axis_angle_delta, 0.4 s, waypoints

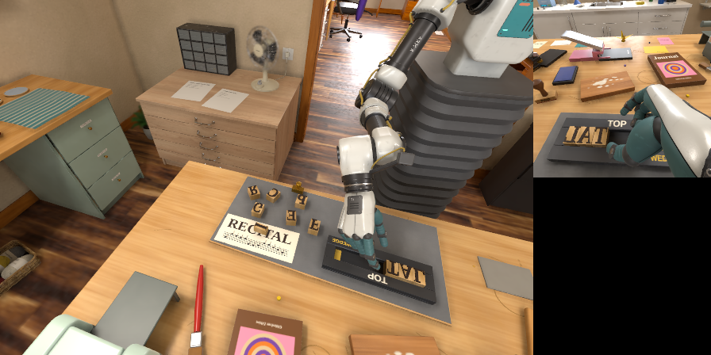R 607 -342 74, 29 55 -78, 91 -42 3, 32, tips 15 15 124, 15 79 125, 7 44 73, -10 40 62, -21 39 57. Base. Camera 908 -552 559, -70 -9 -70, -15 99 2

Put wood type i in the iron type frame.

position: -2.1 -9.6 0.1; rotation: 0.02 0.05 -1.00 29.5; thumb: 0.0 0.0 0.0; middle: 0.0 0.0 0.2; ring: 0.0 0.0 0.3; little: 0.0 0.0 0.2
base: 0.0 0.0 0.0
